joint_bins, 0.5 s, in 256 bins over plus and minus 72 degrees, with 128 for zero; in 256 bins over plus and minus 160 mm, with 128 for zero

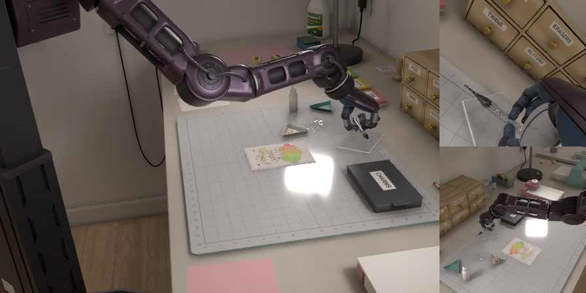R joints 15 34 14 67 9 -60 31, 468 -529 39, 0 0 -100, 64 -77 0, 1, tips 15 28 90, 16 47 92, 5 36 59, -8 34 53, -18 34 48. Torso joints 758. Camera -524 -959 544, 68 58 -44, 62 -78 -8

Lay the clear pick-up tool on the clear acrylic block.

128 127 127 122 127 134 128 0 128 128 128 128 128 128 128 128 128 128 128 128 128 128 128 128
